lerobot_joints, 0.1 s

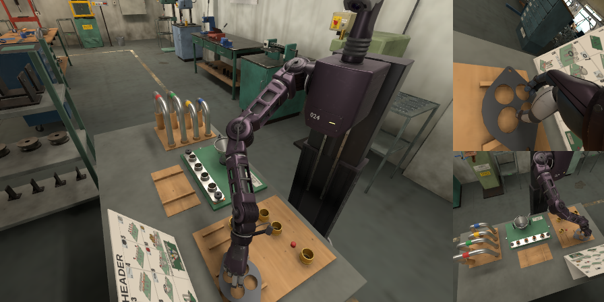R joints 63 7 -104 58 45 -31 46, 557 72 47, -1 0 -100, 83 55 -1, 40, tips 13 13 104, 20 66 105, 5 65 105, -8 33 56, -18 33 50. Torso joints 762. Base. Camera 785 266 741, -53 -60 -60, -76 65 1
{"j1.pos": 62.6, "j2.pos": 6.5, "j3.pos": -104.2, "j4.pos": 57.6, "j5.pos": 45.0, "j6.pos": -31.3, "j7.pos": 46.0, "grip.pos": 49, "thumb_x.pos": 12.6, "thumb_y.pos": 13.1, "thumb_z.pos": 104.2, "index_x.pos": 19.8, "index_y.pos": 65.8, "index_z.pos": 105.3, "middle_x.pos": 5.4, "middle_y.pos": 65.2, "middle_z.pos": 105.0, "ring_x.pos": -8.3, "ring_y.pos": 33.5, "ring_z.pos": 55.5, "little_x.pos": -18.1, "little_y.pos": 32.8, "little_z.pos": 50.1, "t1.pos": 762.0, "forward.pos": 0.0, "left.pos": 0.0, "turn_left.pos": 0.0}

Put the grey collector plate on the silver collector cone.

{"j1.pos": 62.0, "j2.pos": 6.0, "j3.pos": -104.3, "j4.pos": 56.2, "j5.pos": 45.1, "j6.pos": -30.6, "j7.pos": 45.6, "grip.pos": 50, "thumb_x.pos": 12.7, "thumb_y.pos": 12.8, "thumb_z.pos": 104.3, "index_x.pos": 19.8, "index_y.pos": 65.9, "index_z.pos": 105.3, "middle_x.pos": 5.4, "middle_y.pos": 65.9, "middle_z.pos": 104.9, "ring_x.pos": -8.3, "ring_y.pos": 33.6, "ring_z.pos": 56.3, "little_x.pos": -18.1, "little_y.pos": 32.8, "little_z.pos": 50.0, "t1.pos": 762.0, "forward.pos": 0.0, "left.pos": 0.0, "turn_left.pos": 0.0}
